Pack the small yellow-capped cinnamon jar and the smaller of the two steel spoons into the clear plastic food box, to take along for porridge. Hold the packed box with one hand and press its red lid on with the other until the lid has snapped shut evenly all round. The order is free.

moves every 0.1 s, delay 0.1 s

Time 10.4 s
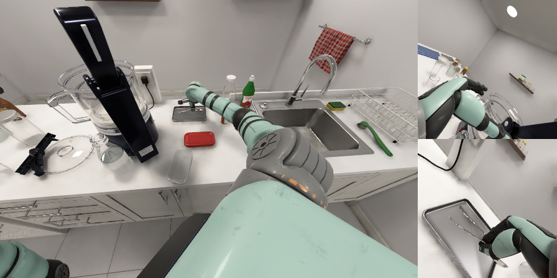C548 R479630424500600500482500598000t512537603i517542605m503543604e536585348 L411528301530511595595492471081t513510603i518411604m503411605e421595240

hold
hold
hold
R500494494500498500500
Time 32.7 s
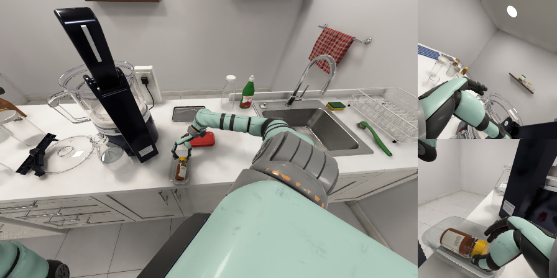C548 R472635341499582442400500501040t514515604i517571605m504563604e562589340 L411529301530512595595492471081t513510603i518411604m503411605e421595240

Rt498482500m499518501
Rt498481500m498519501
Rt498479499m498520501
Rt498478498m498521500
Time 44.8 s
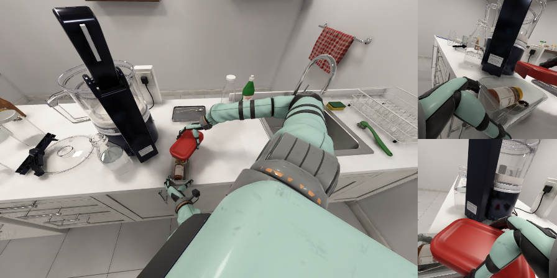C548 R478623352474584452412500548081t513485601i518594602m503592605e577564341 L471645318516544588598500483081t513510603i517411604m503411605e452623211

R490499481499482500500
R489500480500482500500
R489501478500482500500
R489504476500483500500
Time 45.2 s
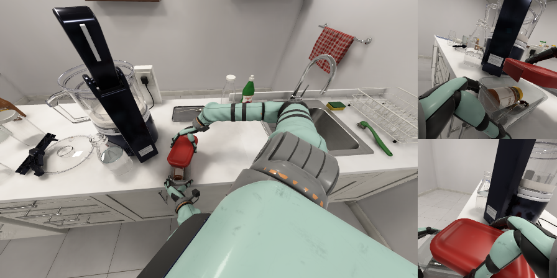C548 R474624343487584447402499522081t513485601i518594602m503592605e572572343 L471645318516544588598500483081t513510603i517411604m503411605e452623211

R488506475500484500500
R489505478500487500500
R493503484500492500500
R497501491500496500500
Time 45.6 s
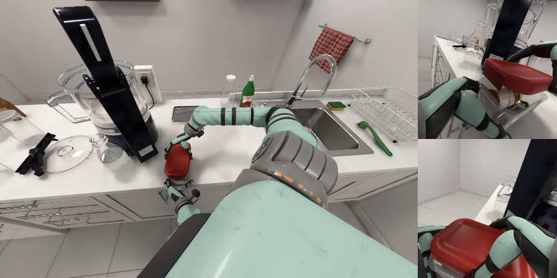C548 R470627334499583445400499500081t513485601i518594602m503592605e564579344 L471645318516544588598500483081t513510603i517411604m503411605e452623211

R499499496
Rt498505501i500492502m501492501
hold
hold
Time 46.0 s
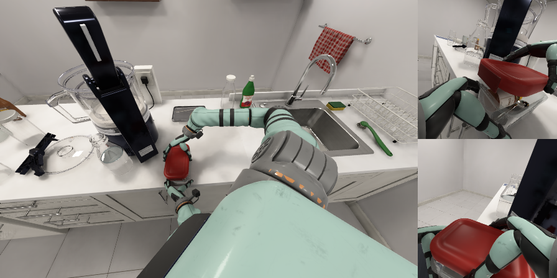C548 R469627333500583445400499498081t513485601i518593602m503592605e562580345 L471645318516544588598500483081t513510603i517411604m503411605e452623211

R500499499499500498500
R501500500497500496500
R502501501496501494500
R502501501495501494500
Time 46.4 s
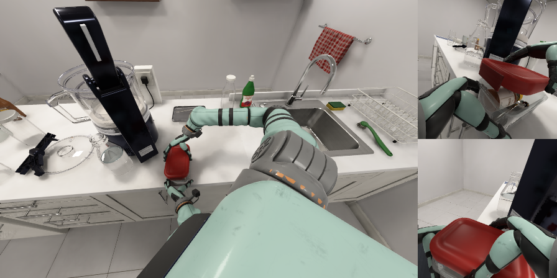C548 R470628333504581442400503498081t513485601i518593602m504591605e561580345 L471645318516544588598500483081t513510603i517411604m503411605e452623211

R501502501496500495500
R501505499499500497500
R500505497
R500502496
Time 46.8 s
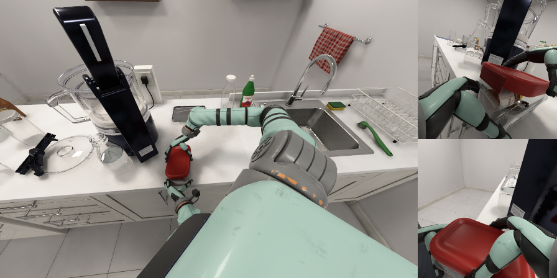C548 R470630333508579439400510499081t513485601i518593602m504591605e559580346 L471645318516544588598500483081t513510603i517411604m503411605e452623211

R500500496
R500499496
R500500496502500500500
R500502497504500500500
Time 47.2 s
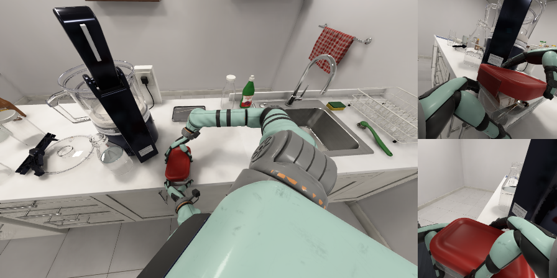C548 R470631332508579439400510499081t513485601i518593602m504591605e559580346 L471645318516544588598500483081t513510603i517411604m503411605e452623211

R501502498504500500500
R501502498503500500500
R502501499
R504500499
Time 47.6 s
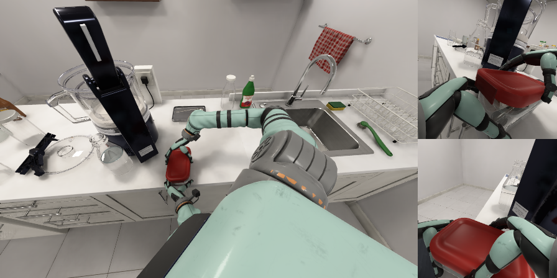C548 R470632332508582443400510499081t513485601i518593602m504591605e560580346 L471645318516544588598500483081t513510603i517411604m503411605e452623211

R504499499
R502499499500500501500
R501500499500500504500
R502501499500500507500
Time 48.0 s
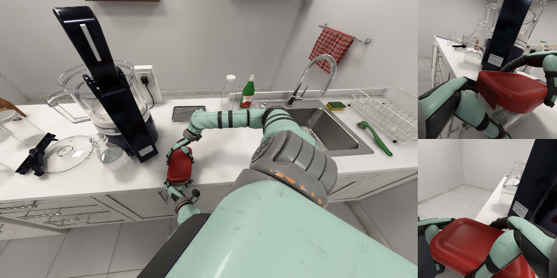C548 R471633332507582443400508499081t512485601i518593602m504591605e561580345 L471645318516544588598500483081t513510603i517411604m503411605e452623211

R502502499500500507500
R501503498500500505500
R500503498
R500501499
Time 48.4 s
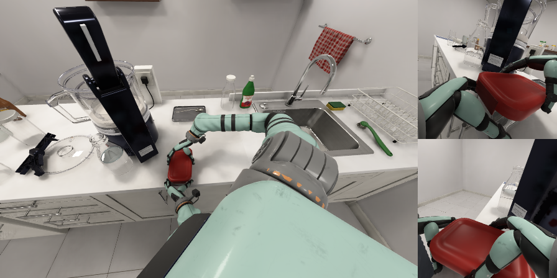C548 R472635332500582443400500499081t512485601i518593602m504591605e563583343 L471645318516544588598500483081t513510603i517411604m503411605e452623211

hold
hold
Rt500505501i499492502m500491501
hold
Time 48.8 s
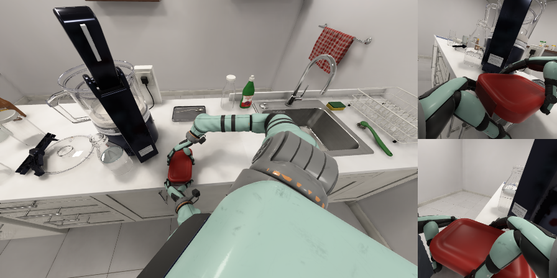C548 R472635332500582443400500499081t512485601i518593602m504591605e564584342 L471645318516544588598500483081t513510603i517411604m503411605e452623211

R500499498
hold
hold
hold
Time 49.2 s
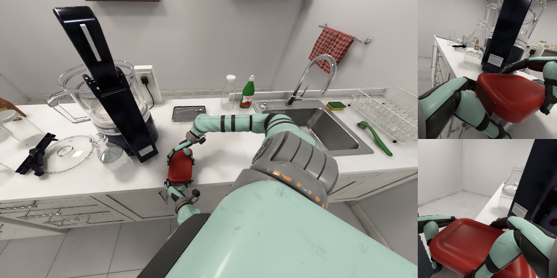C548 R472635332500582443400499499081t513485601i518592601m504591605e563584342 L471645318516544588598500483081t513510603i517411604m503411605e452623211

Rt500503501i499495502m500495501 Lt500497501i500508502m500503500
Rt500501500i500499500m500498500 Lt500492501i500510501m500509500
Rt500499500i500501500m500501500 Lt500489501i500509501m500512500
R501499498t499499499i500501499m500501499 Lt500494500i500505500m500505500
Rt498498499i500502499m500502499 Lt500496500i500499500m500505500
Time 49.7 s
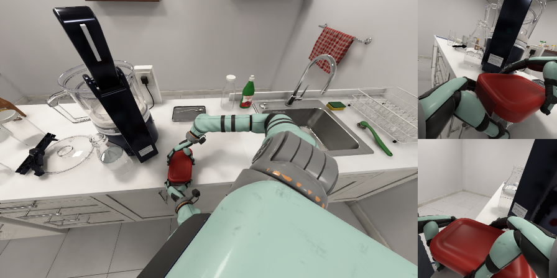C548 R472635332500582443400499499081t513484600i518593601m503592605e564584342 L471645318516544588598500483072t513504605i517419605m503418605e452623211

Rt500498499i500502498m500502498 Li500504501m500499500
Rt500497499i500503498m500503498 Lt500493502i500507501m500501500
R500498499t498498499 Lt501489502i500511501m500502500
Rm500505497 Li500509501
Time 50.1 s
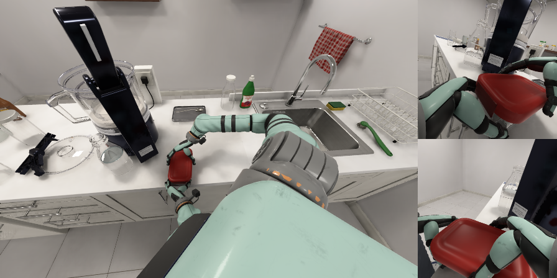C548 R472635332500582443400500499081t513482599i518596599m503595603e564584342 L471645318516544588598500483069t513502604i517420605m503420605e452623211

Rt499499499 Li500509501m500503500
Rt502499499i500501500
Lm500502500
R500497498m500501499
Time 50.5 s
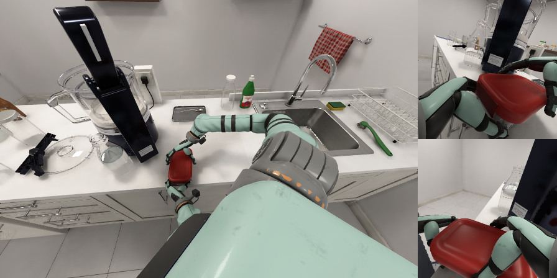C548 R472635332500582443400500499081t511480598i518597598m503599600e564584342 L471645318516544588598500483067t513501605i517421605m503422605e452623211

R500493498
R500489499i499501500
R500486499
R500483499
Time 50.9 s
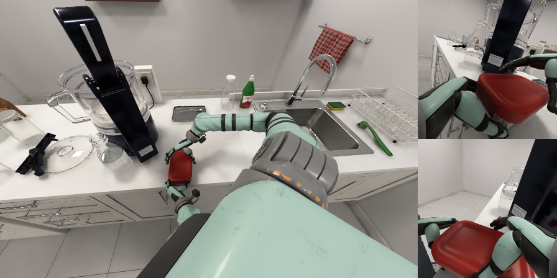C548 R472633332500582443400500499081t513480597i518598598m503600599e564582343 L471645318516544588598500483067t513501605i517421605m503422605e452623211

R500483499
R500485498
R500491498
hold
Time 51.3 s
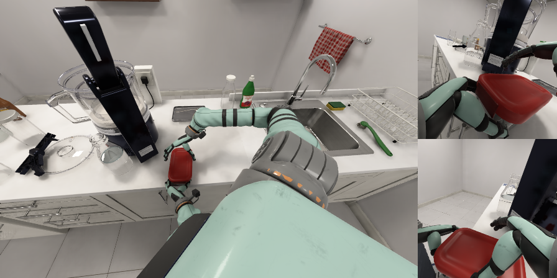C548 R472626332500582443400500499081t513480597i517599598m503600599e565578344 L471645318516544588598500483067t513501605i517421605m503422605e452623211

hold
Rt500502501i500496502m500496502
Rt500508505i500490506m500491506
Rt500511506i500488506m500488506
Ri500488505m500488504
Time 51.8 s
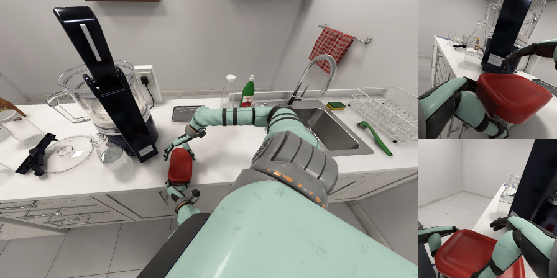C548 R472626332500582443400500499081t513482599i517596600m503597601e565578344 L471645318516544588598500483067t513501605i517421605m503422605e452623211

Ri500487502m500487501
Rt500508502m500488500
Rt500509501i500489500m500488500
Ri500489500m500488500
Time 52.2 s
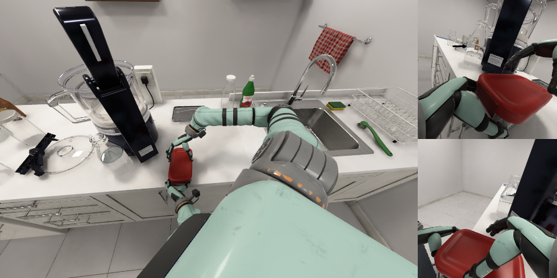C548 R472626332500582443400500499076t513492604i517580605m503581605e565578344 L471645318516544588598500483067t513501605i517421605m503422605e452623211

Rt500507500i500494500m500495500
Rt500510500i500495500m500495500
Rt500503500m500499500
Rt500506500i500495500m500497500
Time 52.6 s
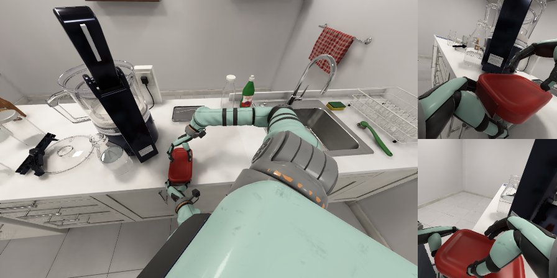C548 R472626332500582443400500499057t513502605i517571605m503572605e565578344 L471645318516544588598500483067t513501605i517421605m503422605e452623211

Ri500498500
Rt500505500
Rt500501500
Rt500505500i500497500m500498500
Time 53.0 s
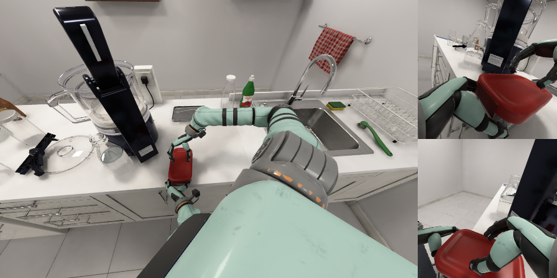C548 R472626332500582443400500499048t513508605i517568605m503569605e565578344 L471645318516544588598500483067t513501605i517421605m503422605e452623211

Rt500502500i500501500m500499500
Rt500504500i500498500m500499500
Rt499500500i500502500m500501500
hold
R500498498t500499500
hold
hold
R500499498
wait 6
R500499498
R500503498
